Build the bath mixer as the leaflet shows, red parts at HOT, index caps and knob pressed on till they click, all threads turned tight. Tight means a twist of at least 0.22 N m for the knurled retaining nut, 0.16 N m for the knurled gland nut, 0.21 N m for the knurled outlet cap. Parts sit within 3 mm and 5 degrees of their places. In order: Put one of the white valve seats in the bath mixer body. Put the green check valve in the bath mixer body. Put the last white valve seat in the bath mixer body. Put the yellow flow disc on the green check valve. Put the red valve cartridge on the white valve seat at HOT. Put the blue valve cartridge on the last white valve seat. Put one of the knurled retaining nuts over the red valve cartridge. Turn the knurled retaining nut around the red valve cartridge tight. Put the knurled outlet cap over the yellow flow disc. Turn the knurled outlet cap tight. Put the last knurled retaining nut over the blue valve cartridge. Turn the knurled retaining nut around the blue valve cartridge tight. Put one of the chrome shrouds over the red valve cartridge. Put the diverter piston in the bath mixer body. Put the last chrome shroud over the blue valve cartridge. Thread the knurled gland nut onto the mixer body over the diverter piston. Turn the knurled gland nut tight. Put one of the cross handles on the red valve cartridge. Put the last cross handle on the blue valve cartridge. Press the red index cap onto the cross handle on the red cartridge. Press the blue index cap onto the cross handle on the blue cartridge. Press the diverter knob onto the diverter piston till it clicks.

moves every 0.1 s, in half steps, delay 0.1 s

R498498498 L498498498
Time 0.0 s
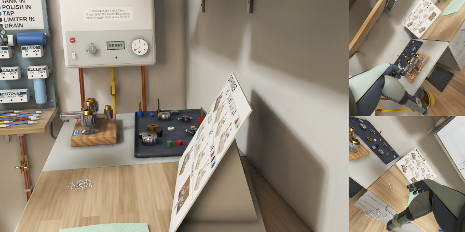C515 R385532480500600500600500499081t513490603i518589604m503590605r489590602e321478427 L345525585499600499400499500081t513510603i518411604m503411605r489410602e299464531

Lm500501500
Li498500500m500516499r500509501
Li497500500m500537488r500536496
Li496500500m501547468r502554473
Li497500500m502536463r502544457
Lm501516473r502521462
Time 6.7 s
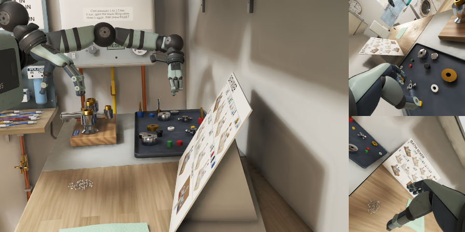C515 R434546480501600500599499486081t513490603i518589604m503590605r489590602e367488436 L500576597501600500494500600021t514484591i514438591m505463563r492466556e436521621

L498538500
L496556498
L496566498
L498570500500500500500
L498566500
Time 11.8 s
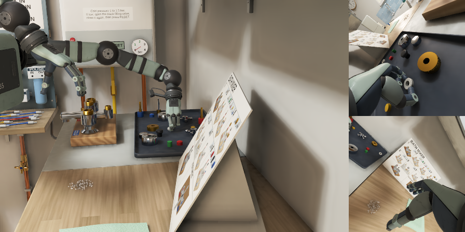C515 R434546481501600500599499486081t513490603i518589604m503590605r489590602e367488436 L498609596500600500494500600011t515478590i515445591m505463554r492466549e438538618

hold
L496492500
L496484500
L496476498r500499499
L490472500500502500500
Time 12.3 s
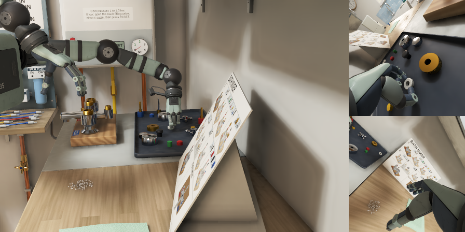C515 R434546481500600500599500486081t513490603i518589604m503590605r489590602e367488436 L498607596500600500494500600012t514478590i515445592m505462553r492465548e438537618

L470466504500510500500
L446460512500520500500
L420458520500530500500e490406490
L400460524500536500500e480390490
L388460526500540500500e474400488
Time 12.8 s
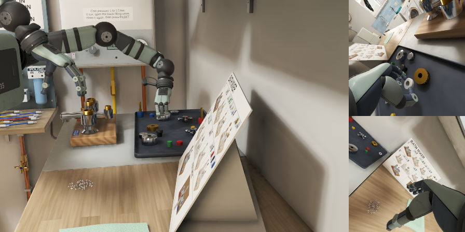C515 R434546481500600500599500485081t513490603i518589604m503590605r489590602e367488436 L485598599500600500512500599012t514478590i515445592m505462553r492464547e437520617

L388462526502542502500e474418482
L388464526502544502500e472426478
L390464526500544502500e470432474
L390464526500544502500e470440466
L388464526500544502500e474448450
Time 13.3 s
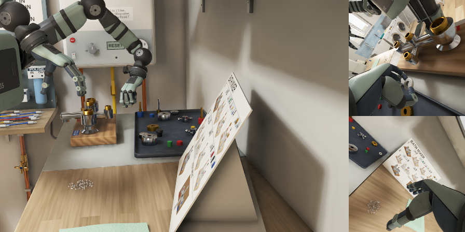C515 R434546481500600500599500486081t513490603i518589604m503590605r489590602e367488436 L455587606501600500549500587012t514478590i515445592m505462553r492464547e429496611

L388464524502544502500e478460434
L392466524502542502500e476464432
L402474522500538502500e476472440
L416484520500534502500e486488442
L440502516500526502500e500506454
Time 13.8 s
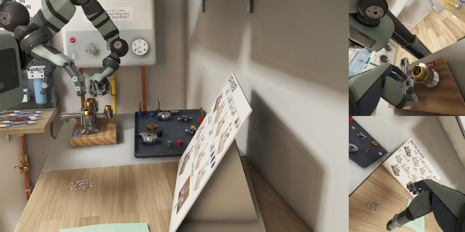C515 R434546480501600500599499486081t513490603i518589604m503590605r489590602e367488436 L428579612501600500577499564012t514478590i515445592m505462553r492464547e422484594

L464516510500516502500
L482516504
L494506502502502502500
hold
hold
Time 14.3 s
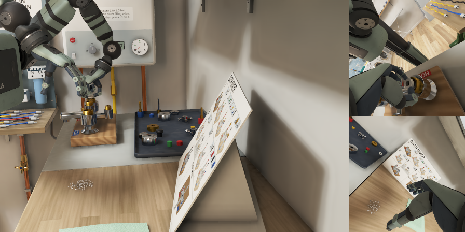C515 R434546481500600500599500486081t513490603i518589604m503590605r489590602e367488436 L421581614500600500583500556012t514478590i515445592m505462553r492464547e422486587

hold
hold
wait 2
L498500502
L500502502
hold
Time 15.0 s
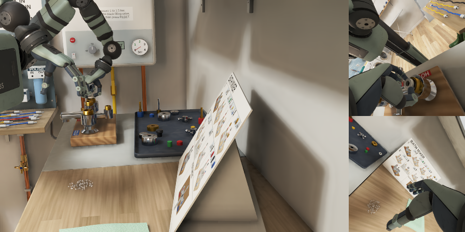C515 R434546480501600500599499486081t513490603i518589604m503590605r489590602e367488436 L421581614500600500583500556012t514478590i515445592m505462553r492464547e422486587

hold
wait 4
L496500502
L494500502
L494502502
L496506502
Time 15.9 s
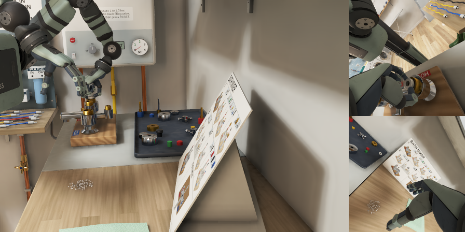C515 R434546480501600500599499486081t513490603i518589604m503590605r489590602e367488436 L421581614500600500583500556012t514478590i515445592m505462553r492464547e422486587

L498508502
L498506500
L498498500
hold
L498500502
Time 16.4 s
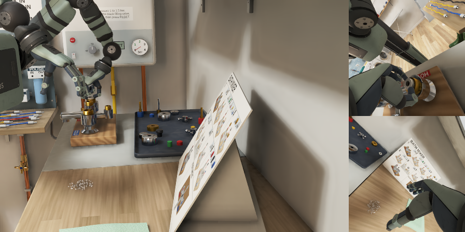C515 R434546480501600500599499486081t513490603i518589604m503590605r489590602e367488436 L421582614500600500583500556012t514478591i515445592m505462553r492464547e423486587

hold
Lt501497499
hold
Lt500498499i500503499
Lt499500500i500500501
Li500499500
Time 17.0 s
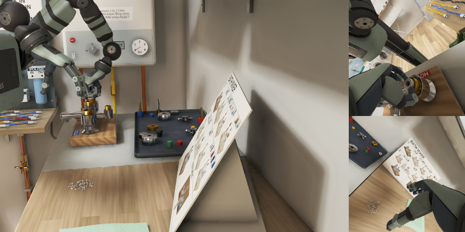C515 R434546480501600500599499486081t513490603i518589604m503590605r489590602e367488436 L421582614500600500583500556012t515478591i515445592m505462553r492464547e423486587

Lt499501500
L498500500t500501500i500498500
Lt500502500
Lt500504500i500496500
Li499496500
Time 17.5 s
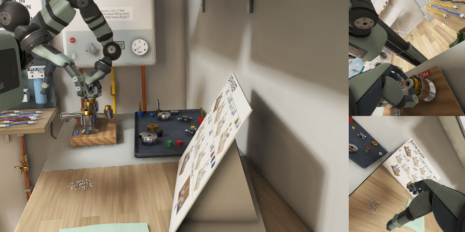C515 R434546480501600500599499486081t513490603i518589604m503590605r489590602e367488436 L421582614500600500583500556015t514480591i515443591m505462553r492464547e423486587

Lt500502499i500496500
Li500498500m500501503r500501503
Lt500499500m500500505r500501504
L498498502i499500500m500500505r500501504
Lm500500505r500501505
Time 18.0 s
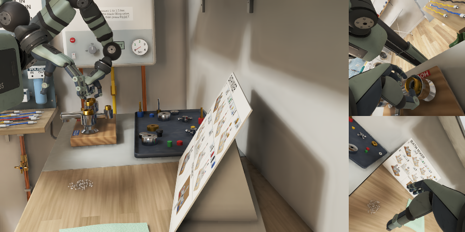C515 R434546480501600500599499486081t513490603i518589604m503590605r489590602e367488436 L421582614500600500583500556019t514483591i514439592m505463556r492465550e423486587

Lm500500504r500501504
Lm500501504r500501504
hold
hold
L502480496500498500500
L510462488500494500500t500499500i500502500
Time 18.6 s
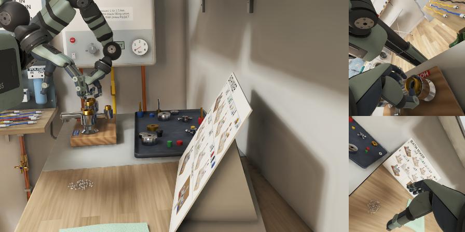C515 R434546480501600500599499486081t513490603i518589604m503590605r489590602e367488436 L421582614500600500583500556018t514482591i514439591m505464562r492467555e423486587

L536464468500486500500i500501500
L562478448498478500500t500496499i500504499m500500498r500500499
L582500436498474500500t500499500i500501500m500499500r500499500
L590516430500470500500t500498499i500502499
L592524426498468498500t500501500i500500501m500500501r500500501
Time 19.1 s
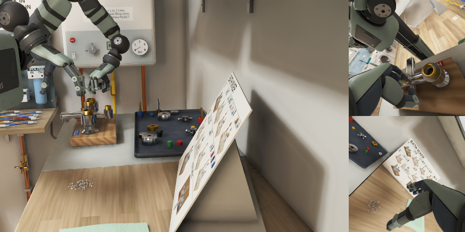C515 R434546480501600500599499486081t513490603i518589604m503590605r489590602e367488436 L434576604500600500574500567014t514480590i514442591m505464561r492466555e419481594

L590526424498468498500t500500499i500501500
L588526424498468498500t500497499i500504499m500500498r500500498
L588524424498468498500t500500501i500501500m500500501r500500499
L588526426500468498500t500500501i500499501m500500501r500500501
L588526426500470498500m500500501r500500501
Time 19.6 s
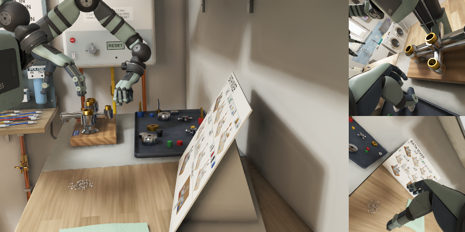C515 R434546480501600500599499486081t513490603i518589604m503590605r489590602e367488436 L459582583500600500551500586012t514478590i514444591m505463561r492466554e427491601

L590526424498470498500i500499500
L590528424498468498500
L590528426498468498500
L588528426498470498500
L578528434500472498500
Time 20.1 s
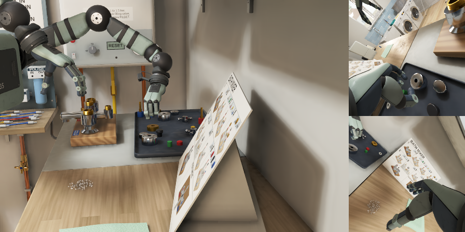C515 R434546480501600500599499486081t513490603i518589604m503590605r489590602e367488436 L484589563500600500524500597014t514479591i514442591m505463562r492466555e436508600

L564530444500476498500
L544530460498484498500
L524530478500490498500
L510520492500494498500
hold
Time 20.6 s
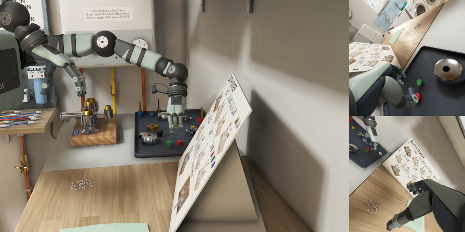C515 R434546480501600500599499486081t513490603i518589604m503590605r489590602e367488436 L500597550499600500505500600014t514479591i514442591m505463562r492466555e441529595

hold
hold
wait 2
L494498500
hold
hold
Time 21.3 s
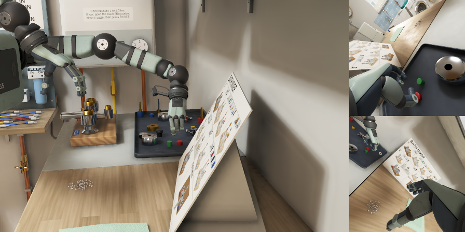C515 R434546480501600500599499486081t513490603i518589604m503590605r489590602e367488436 L501598550500600500504500600014t514479591i514442591m505463562r492466555e441529594

hold
L496498502
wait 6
L484514500
L474532500
L478536500
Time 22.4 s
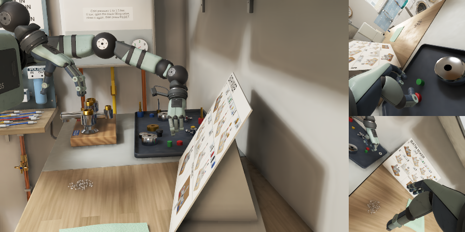C515 R434546480501600500599499486081t513490603i518589604m503590605r489590602e367488436 L500599549500600500504500600014t514479591i514442591m505463562r492466555e441528594

L488532500500500500500t501498500i500502500
L494522500t501495500i501505500
L496508502
L496500502i500505500
Li500505500
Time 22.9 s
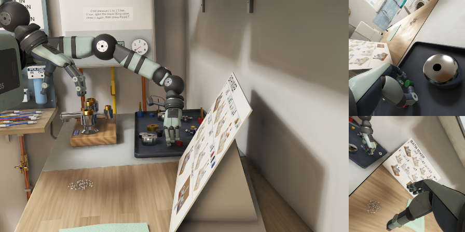C515 R434546480501600500599500486081t513490603i518589604m503590605r489590602e367488436 L497607549500600500504500600008t515475591i515446592m505463562r492466555e441530593

Lt500499500i500505500
Lt499502499i500501499
Lt500499498i501502498m500500499r500500499
Lt500496498i500503498m500500497r500500497
hold
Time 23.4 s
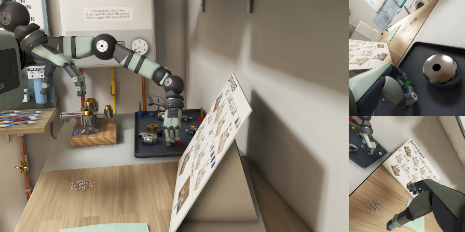C515 R434546480501600500599499486081t513490603i518589604m503590605r489590602e367488436 L497607549500600500504500600007t514476590i515449591m505463562r492466555e441530593

Lt501496499i501504499m500500497
Lt501496499m500500497r500500498
Lr500500498
L496496502t500495498i500505498m500500497r500500498
L492480506r500500498
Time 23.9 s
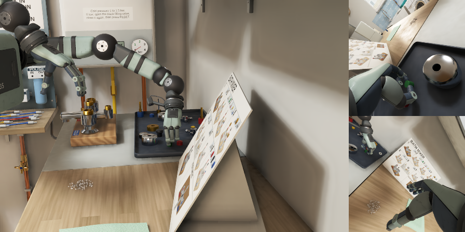C515 R434546480501600500599499486081t513490603i518589604m503590605r489590602e367488436 L497607549500600500504500600005t515474590i516450591m505463557r492466551e441530593

L484462512500498500500m500500498r500500498
L464452528500496500500t501496499m500500498r500500498
L440450548500492500500t501498499i501503499m500499499r500499499
L424452562500490500500m500499500
L416460570500488502500t500497499m500500502r500499501
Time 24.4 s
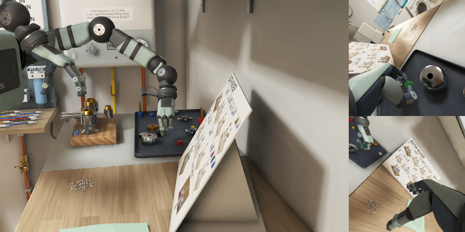C515 R434546480500600500599500486081t513490603i518589604m503590605r489590602e367488436 L490597555500600500501500600005t515474590i515450592m505463554r492466549e438512595

L412466572500488502500
L412466572502488502500t500496499i500504498m500500501
L412466572502488502500m500500499r500500499
L412468572500490502500t501495499i501505498m500500498
L412468570500490502500t501495498i501505498r500499498
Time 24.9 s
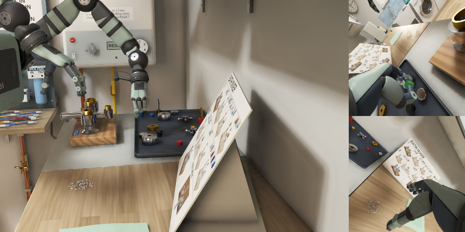C515 R434546480500600500599500486081t513490603i518589604m503590605r489590602e367488436 L467587574500600500490500599005t515474590i515450592m505463556r492465549e424487600

L412468570500488502500m500499498
L420474566500490500500
L430480556500492500500
L448492542502494502500
L466504526502496502500
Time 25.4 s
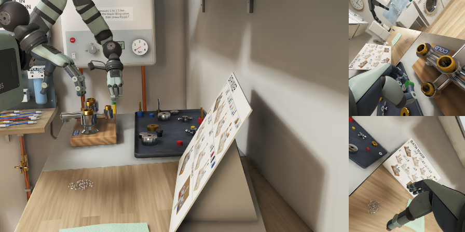C515 R434546481501600500599499486081t513490603i518589604m503590605r489590602e367488436 L445580591501600500480501598005t515474590i515450592m505462553r492464547e410475607

L484506512
L494502504500500502500t500497499i500503498m500501501
Lm500501502r500501502
Lm500501503
Lr500501502
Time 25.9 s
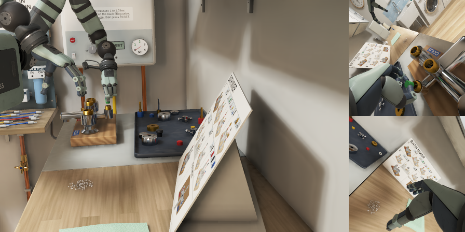C515 R434546481500600500599500486081t513490603i518589604m503590605r489590602e367488436 L441580595500600500478500598005t515474590i515450592m505463554r492464548e409474609

hold
hold
hold
L500500500
L502500500
L500500500
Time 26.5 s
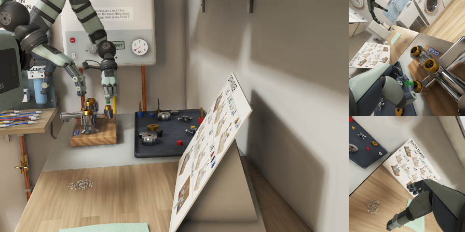C515 R434546481501600500599499486081t513490603i518589604m503590605r489590602e367488436 L441580595499600500478500598005t515474590i515450592m505463556r492465550e409474609

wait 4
Li500504498
Li501504498
Lm500500499
Lr500500499
Lt500496499
L496500500498500496500i500505498
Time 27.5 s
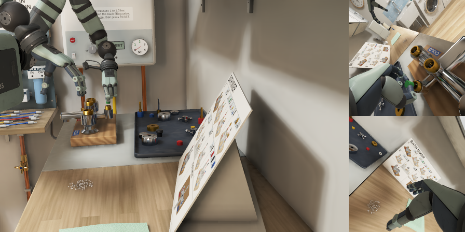C515 R434546481501600500599499486081t513490603i518589604m503590605r489590602e367488436 L441581595499600500478500598005t515474590i515450592m505463555r492465550e409474609

L496502498496500494500
L496506498i501505498
L496510500
L498510500
L498510500
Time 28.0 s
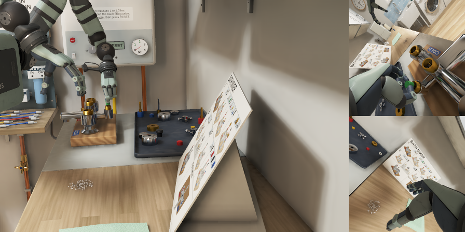C515 R434546481501600500599499486081t513490603i518589604m503590605r489590602e367488436 L441582594502600498478502598005t515474591i515450592m505463555r492465549e410475610

L498510500500500498500
L498508502
L498504502
hold
L498500500
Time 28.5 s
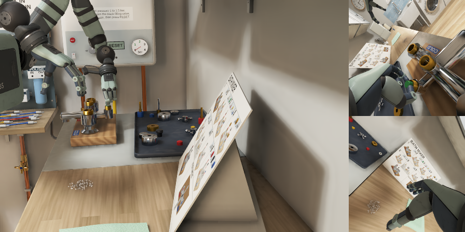C515 R434546481501600500599500486081t513490603i518589604m503590605r489590602e367488436 L441584594503600498478502598005t515474591i515450592m505463555r492465549e411476611

hold
Lt501497499i501503499
Lt500499500i500501500
Lt500501500i500499500
hold
L498498500t500501500i500499500
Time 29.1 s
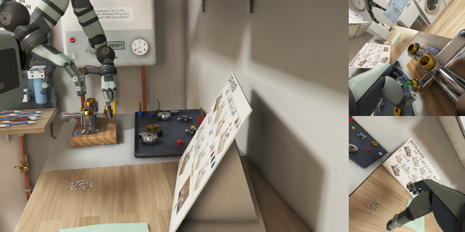C515 R434546481501600500599499486081t513490603i518589604m503590605r489590602e367488436 L441584594503600498478502598006t515475591i515450592m505463555r492465549e412476611

Lt500501500i500499500
Lt500504501i500497500
Lt499504500i499496500
Lt499502499i499496499m500500502r500501502
Lt500499499m500500505r500501504
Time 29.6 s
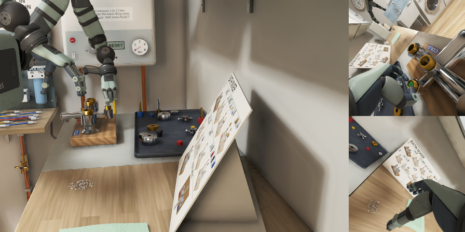C515 R434546481501600500599499486081t513490603i518589604m503590605r489590602e367488436 L441584594503600499478502598011t515479591i515447592m505463555r492465549e411476611

Lm500500505r500501505
Lt500499500i500499500m500500505r500500504
Lr500500503
L498498500
hold
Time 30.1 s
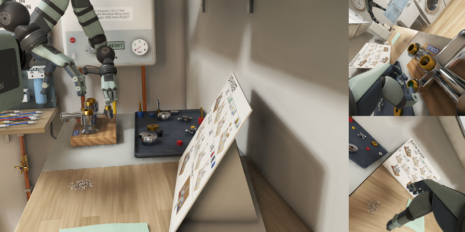C515 R434546481501600500599499486081t513490603i518589604m503590605r489590602e367488436 L441584594503600498478502598012t514478590i515444591m505463562r492466555e411476611

hold
L504478496500496500500
L516460490500492500500t500502500i500498500
L544464468500478500500t499505500i499495500
L574482446498462502500t499505500i499495500
L594504436498454502500i499496500
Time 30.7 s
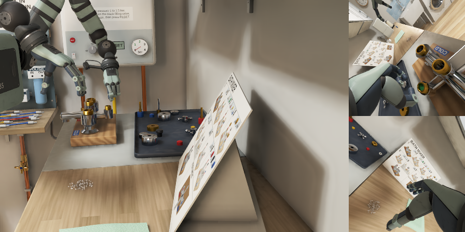C515 R434546481501600500599499486081t513490603i518589604m503590605r489590602e367488436 L446578591503600499470502595015t514480591i514442591m505463562r492466555e408473607

L602520432498452502500
L604526428498450500500
L600526430500450500500
L598526430500450500500
L600528428500450498500
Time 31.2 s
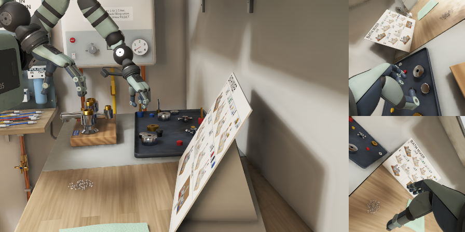C515 R434546481500600500599500486081t513490603i518589604m503590605r489590602e367488436 L473583573500600499431501573020t513483591i514438591m505463562r492466555e417480592

L602528430500450498500
L602528430500450500500
L602528430500450500500
L602528432500450498500e540590458
L590528440500456498500
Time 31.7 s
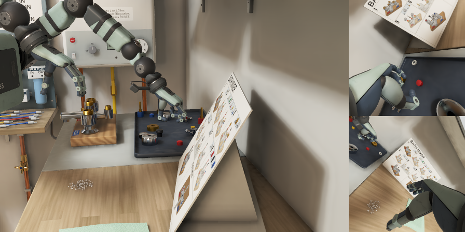C515 R434546480501600500599499485081t513490603i518589604m503590605r489590602e367488436 L501591553499600499406500534020t513483591i514438591m505463562r492466555e426496574

L576528450500462500500
L554530464500472500500
L532530478502482498500
L514518492502490498500
hold
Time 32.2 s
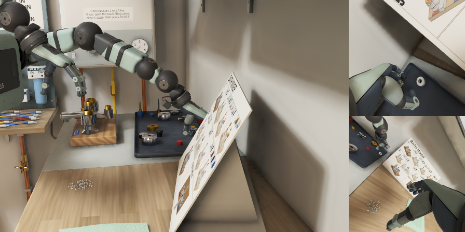C515 R434546480501600500599499485081t513490603i518589604m503590605r489590602e367488436 L520599541499600500400499503020t513483591i514438591m505463562r492466555e433521566

hold
L496500504
hold
hold
hold
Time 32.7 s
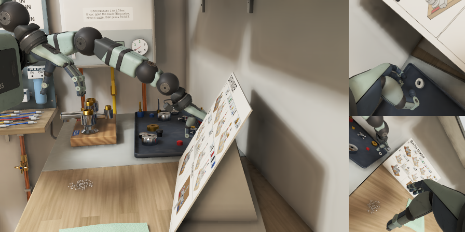C515 R434546480501600500599499486081t513490603i518589604m503590605r489590602e367488436 L521600540500600500400500501020t513483591i514438591m505463562r492466555e433523566

hold
L496498504
L496496506
hold
L496498504
hold
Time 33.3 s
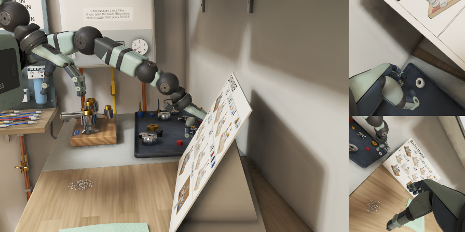C515 R434546480501600500599499486081t513490603i518589604m503590605r489590602e367488436 L521600541500600500400500502020t513483591i514438591m505463562r492466555e433523566

hold
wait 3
L500514494
L504532486498500498500
L502540486
L500534492
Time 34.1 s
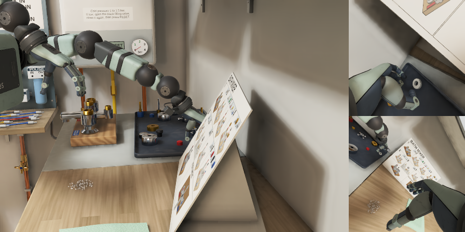C515 R434546480501600500599499486081t513490603i518589604m503590605r489590602e367488436 L521603539500600500400500501020t513483591i514438591m505463562r492466555e433527565

L498518498
L496504502
hold
hold
hold
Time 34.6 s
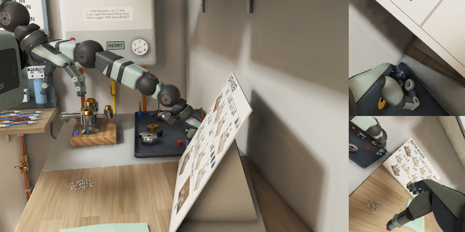C515 R434546480501600500599499486081t513490603i518589604m503590605r489590602e367488436 L522608538500600500400500501020t513483591i514438591m505463562r492466555e434533565

hold
L496500504
L496502504
Lt500498500i500502500
Lt501495500i501505500
hold
